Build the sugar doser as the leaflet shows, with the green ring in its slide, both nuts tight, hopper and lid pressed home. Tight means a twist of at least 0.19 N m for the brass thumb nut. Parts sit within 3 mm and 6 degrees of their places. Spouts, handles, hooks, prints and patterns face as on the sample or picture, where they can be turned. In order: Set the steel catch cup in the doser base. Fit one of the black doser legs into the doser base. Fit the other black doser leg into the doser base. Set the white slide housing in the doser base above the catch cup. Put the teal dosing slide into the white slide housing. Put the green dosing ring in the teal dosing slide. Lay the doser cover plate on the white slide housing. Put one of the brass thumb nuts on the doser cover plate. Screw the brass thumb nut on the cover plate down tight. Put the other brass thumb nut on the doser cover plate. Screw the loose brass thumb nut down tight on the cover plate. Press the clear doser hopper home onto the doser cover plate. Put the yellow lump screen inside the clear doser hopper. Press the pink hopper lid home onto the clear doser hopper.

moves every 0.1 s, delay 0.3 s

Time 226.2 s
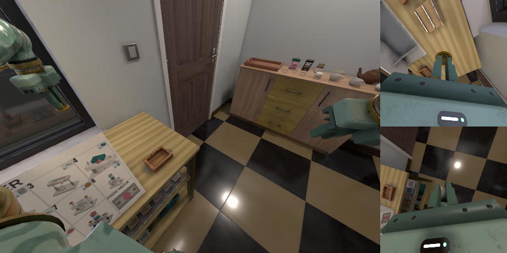C541 R581557308510587549598500480014e625528233 L374566351499600500489500599010e369535283

B457517552
B453518556
B453519557
B454519557
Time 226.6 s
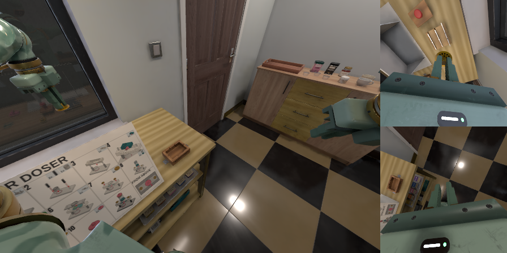C541 R581557308510587549598500480014e626528233 L374566351499600500489500599010e370535283

B457517553
B462515546
B470513537
B477510528
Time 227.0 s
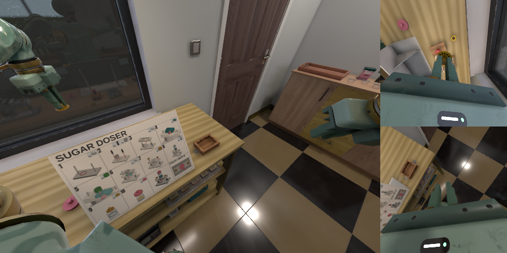C541 R581557308510587549598500479014e626528233 L374566352499600501489499599010e370535283

B486506517
B495503508
B497504506
B493509513
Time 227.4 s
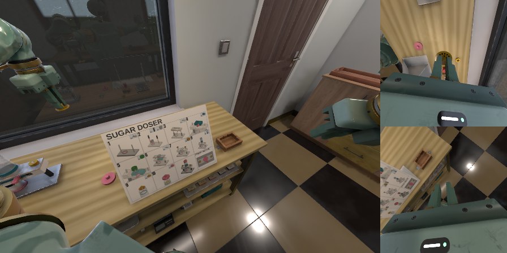C541 R581557308511587549598500479014e627528234 L374566352500600501489499599010e371535284

B487515523
B481520531
B477524538
B474527543
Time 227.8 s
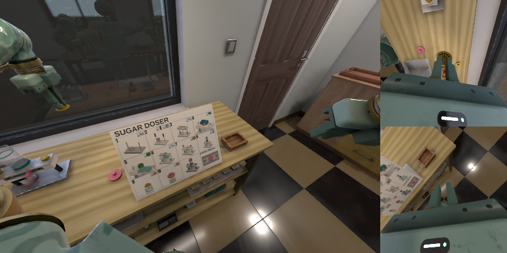C541 R580557308510587549598500480014e625528233 L374565351499600500489500599010e369535283

B472530547
B470532550
B470531550
B470531550
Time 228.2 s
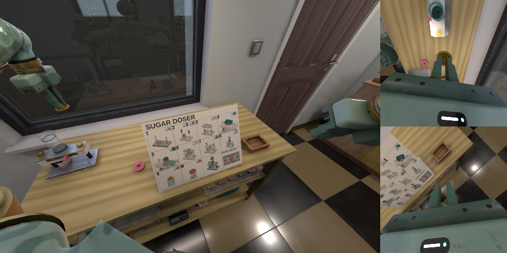C541 R581557308510587549598500480014e626528233 L374565351499600500489500599010e370535283

B472530548
B474527543
B478524538
B482520531
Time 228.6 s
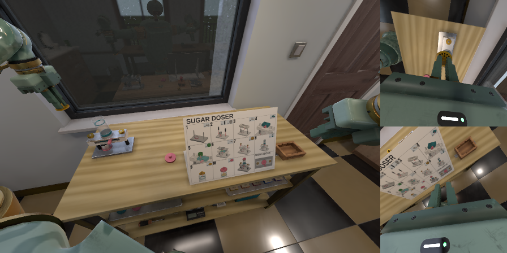C541 R581557308510587549598500480014e626528233 L374566351499600500489499599010e370535283

B486515523
B491509514
hold
hold
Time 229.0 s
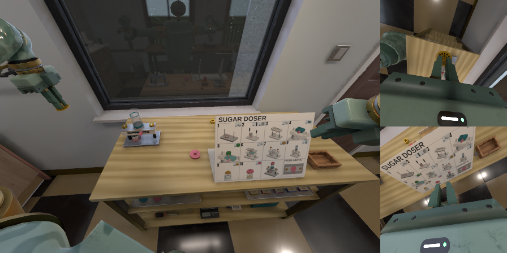C541 R581557308511587549598500479014e626528233 L374566352500600501489499599010e371535283

hold
hold
hold
hold
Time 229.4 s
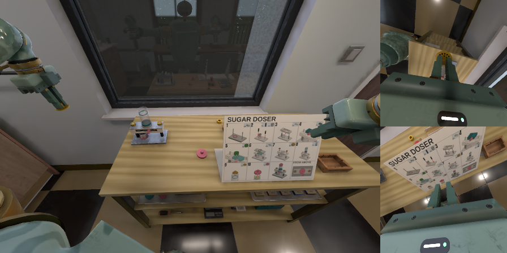C541 R581557308510587549598500479014e626528233 L374566352499600501489499599010e370535283

hold
hold
hold
hold
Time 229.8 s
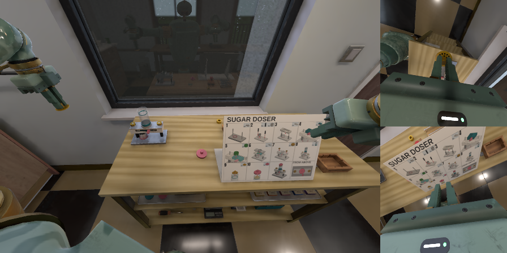C541 R581557308510587549598500480014e626528233 L374566352499600500489499599010e370535283

L510502503500506500500
L522506508500512500500
L534509513500518500500
L542511517500523500500
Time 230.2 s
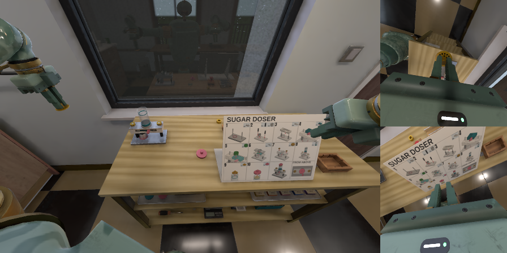C541 R581557308510587549598500480014e626528233 L375566352499600500490499600010e370535283

L546512519500526500500
L548513519501527500500
L550514519501528500500
L549513518500527500500
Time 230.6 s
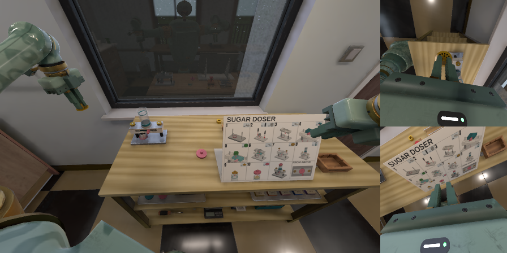C541 R581557308510587549598500479014e626528233 L390570358499600500520500598010e374538290

L549513519500527500500
L549513519501528500500
L547513518501527500500
L545513517501525500500e532510523
